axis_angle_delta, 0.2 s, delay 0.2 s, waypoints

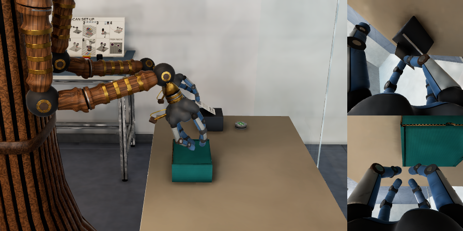R 559 -93 965, 42 0 -91, 63 71 30, 34, tips 0 -27 179, 26 0 179, 0 27 179, -27 0 179. L 565 438 935, 82 1 -58, -58 -1 -82, 0, tips 0 8 177, 116 0 177, 0 -7 178, -116 0 177. Base. Camera 518 -1684 1702, -2 93 -37, 100 3 0

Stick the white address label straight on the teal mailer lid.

right position: 0.1 0.0 0.0; rotation: -0.01 1.00 -0.08 0.6; gripper: 3.4; thumb: 0.0 0.0 0.0; index: 0.0 0.0 0.0; middle: 0.0 0.0 0.0; ring: 0.0 0.0 0.0
left position: 1.4 -2.4 5.7; rotation: 0.91 0.03 -0.41 0.1; thumb: 0.0 -0.7 -0.4; index: 0.0 0.0 0.0; middle: 0.0 1.3 -0.8; ring: 0.0 0.0 0.0
base: 0.0 0.0 0.0
